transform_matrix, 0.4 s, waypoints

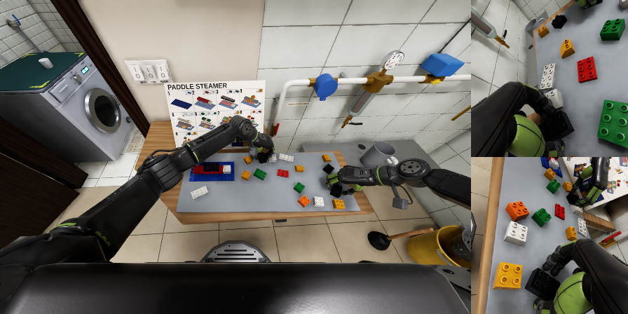R 356 -406 31, 1 0 -100, 50 87 0, 41, tips 15 19 124, 24 75 126, 7 74 125, -10 40 66, -21 39 59. L 518 -123 31, 1 1 -100, -24 97 1, 36, tips 15 -21 124, 24 -72 125, 6 -72 126, -10 -40 66, -21 -39 59. Base. Head 0 54. Camera 96 -3 608, 59 0 -81, 0 -100 0
right matrix: -0.869 0.495 0.005 0.356 0.495 0.869 -0.003 -0.406 -0.006 0.000 -1.000 0.031; gripper: 0.041; thumb: 0.015 0.019 0.124; index: 0.024 0.075 0.126; middle: 0.007 0.074 0.125; ring: -0.010 0.040 0.066; little: -0.021 0.039 0.059
left matrix: -0.971 -0.240 0.009 0.518 -0.240 0.971 0.010 -0.123 -0.011 0.007 -1.000 0.031; gripper: 0.036; thumb: 0.015 -0.021 0.124; index: 0.024 -0.072 0.125; middle: 0.006 -0.072 0.126; ring: -0.010 -0.040 0.066; little: -0.021 -0.039 0.059
base: 0.000 0.000 0.000
head: -0.001 0.941

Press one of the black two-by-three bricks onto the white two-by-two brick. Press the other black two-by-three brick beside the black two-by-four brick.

right matrix: -0.869 0.495 0.005 0.356 0.495 0.869 -0.002 -0.406 -0.006 0.001 -1.000 0.031; gripper: 0.013; thumb: 0.015 0.032 0.124; index: 0.024 0.062 0.126; middle: 0.007 0.062 0.125; little: -0.022 0.040 0.059
left matrix: -0.971 -0.240 0.010 0.518 -0.240 0.971 0.010 -0.123 -0.012 0.007 -1.000 0.031; gripper: 0.014; thumb: 0.015 -0.028 0.125; index: 0.024 -0.062 0.125; middle: 0.006 -0.065 0.126; ring: -0.010 -0.041 0.066; little: -0.021 -0.040 0.059
